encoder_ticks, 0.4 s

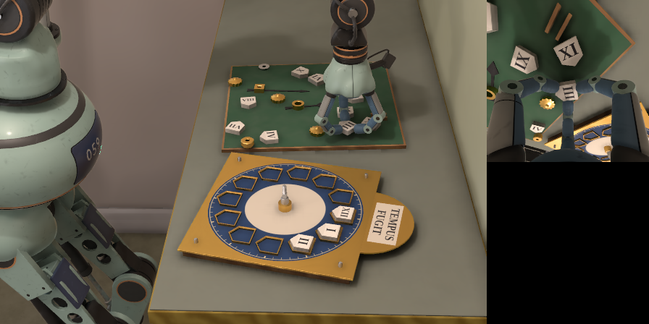R joints -3 44 84 -1 46 83, 561 32 22, -1 0 -100, 19 -98 0, 27, tips 0 -23 132, 18 11 132, -18 10 132. Torso joints 287. Base. Camera 597 -1147 781, -16 80 -57, 99 16 -5
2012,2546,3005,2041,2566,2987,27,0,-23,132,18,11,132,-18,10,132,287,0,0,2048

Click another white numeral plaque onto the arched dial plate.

2011,2535,3005,2041,2578,2987,12,0,-17,129,12,6,128,-12,7,128,287,0,0,2048
